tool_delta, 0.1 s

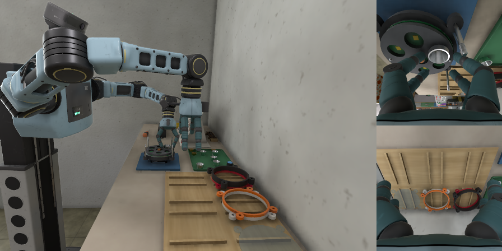R 11 189 611, 0 100 0, -9 0 100, 112, tips 19 -85 119, 19 84 120, -19 84 120, -19 -84 120. L -86 330 980, 4 93 -37, 100 0 10, 46, tips 18 31 131, 19 -31 131, -19 -30 131, -19 30 131. Base. Camera 422, 1 23 97, 100 -5 0

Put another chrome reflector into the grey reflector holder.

R500500500t500500500i500501499m500501499r500499499 L497500491500500500499t500500500i500500500m500500500r500500500 B500500500
